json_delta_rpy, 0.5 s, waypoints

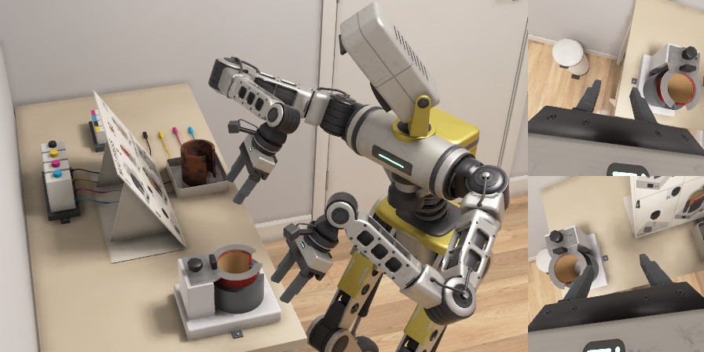R 396 -230 231, 47 -27 -84, -50 -86 0, 80. L 532 71 206, 52 -25 -82, -44 -90 0, 52. Base. Camera 1419 961 1355, -56 -60 -57, -73 68 1

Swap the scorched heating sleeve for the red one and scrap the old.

{"done": true}
